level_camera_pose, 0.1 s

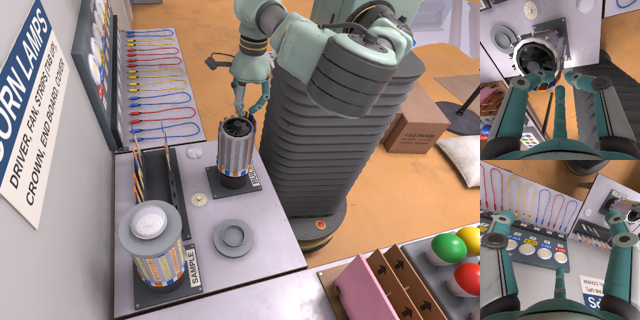R -145 211 834, 0 100 0, 9 0 -100, 142, tips 0 -82 147, 71 41 147, -71 41 147. L 45 448 575, -2 100 -7, -56 5 82, 20, tips 0 18 146, 16 -9 146, -15 -9 146. Base. Camera 1449, 5 75 66, 100 -7 0
R464553459500600500509500400142t500500500i500500500m500500500 L511612394498600493444505582020t500500500i500500500m500500500 B500500500

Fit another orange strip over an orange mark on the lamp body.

L506607392497600493450504586020i500499500
